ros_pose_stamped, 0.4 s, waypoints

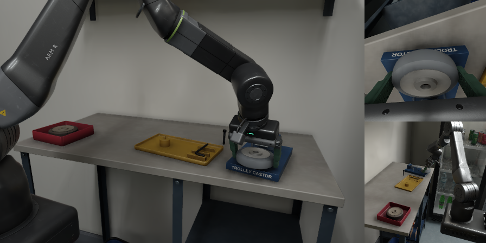R 443 -483 46, 42 -6 -91, 15 99 0, 99. Base. Camera -221 -540 324, 89 36 -27, 38 -92 2
pose: {position: {x: 0.4427, y: -0.4834, z: 0.0455}, orientation: {x: 0.074, y: 0.974, z: -0.017, w: 0.214}}
gripper: {position: 0.0990}
base: {forward: 0.0000, left: 0.0000, turn_left: 0.000}

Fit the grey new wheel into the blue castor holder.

pose: {position: {x: 0.4427, y: -0.4834, z: 0.0395}, orientation: {x: 0.074, y: 0.974, z: -0.017, w: 0.215}}
gripper: {position: 0.0960}
base: {forward: -0.0004, left: -0.0002, turn_left: 0.000}
